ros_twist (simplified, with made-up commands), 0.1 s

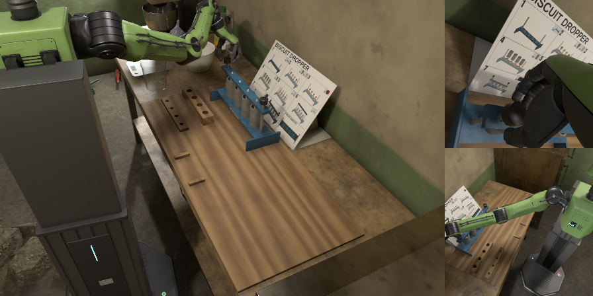R 447 -622 225, -16 16 -97, -30 -95 -11, 38, tips 15 20 124, 24 74 125, 6 73 125, -10 40 64. Base. Camera -906 -228 969, 72 -20 -66, -26 -96 0

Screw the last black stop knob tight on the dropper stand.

twist: {linear: {x: 0.012, y: 0.000, z: -0.006}, angular: {x: -0.02, y: 0.66, z: 2.10}}
gripper: {position: 0.038}
thumb: {thumb_x: 0.000, thumb_y: 0.000, thumb_z: 0.000}
index: {index_x: 0.000, index_y: 0.000, index_z: 0.000}
middle: {middle_x: 0.010, middle_y: 0.008, middle_z: -0.001}
ring: {ring_x: 0.000, ring_y: 0.000, ring_z: 0.000}
cmd_vel: {linear: {x: 0.000, y: 0.000}, angular: {z: 0.00}}
